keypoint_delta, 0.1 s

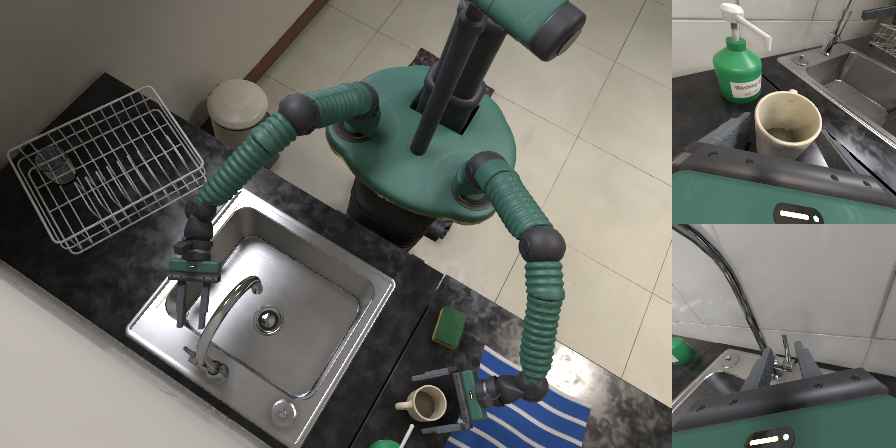R -241 1190 256, -5 37 -93, -100 0 5, 37. L 313 1304 91, -81 57 -11, -14 0 99, 110. Base. Camera 1351, 7 92 40, 100 -8 0

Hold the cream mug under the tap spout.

R500500500 L500500501505500460494500539 B500500500
